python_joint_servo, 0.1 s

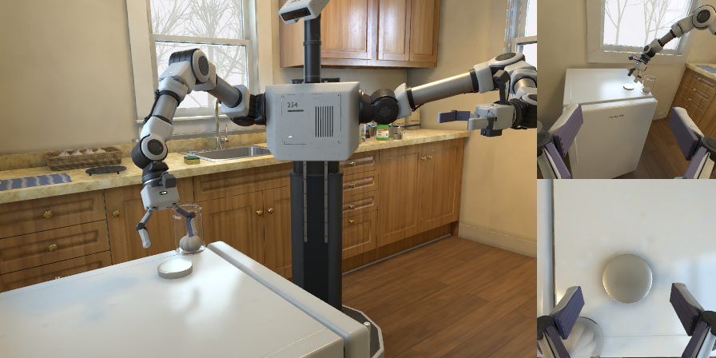R joints 116 11 73 33 -32 97, 719 -270 919, 30 32 -90, 72 -70 0, 96. L joints 162 72 104 25 -54 71, 515 366 1167, 39 -92 -7, -91 -40 10, 96. Torso joints 683. Camera 1520 119 1234, -96 -19 -20, -19 98 -3
right.servo_j([2.017, 0.185, 1.268, 0.582, -0.556, 1.697])
right.gripper.move(0.096)
left.servo_j([2.824, 1.259, 1.810, 0.429, -0.944, 1.241])
left.gripper.move(0.096)
torso.move(0.683)

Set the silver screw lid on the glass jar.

right.servo_j([1.984, 0.175, 1.239, 0.598, -0.556, 1.692])
left.servo_j([2.820, 1.254, 1.809, 0.435, -0.946, 1.236])
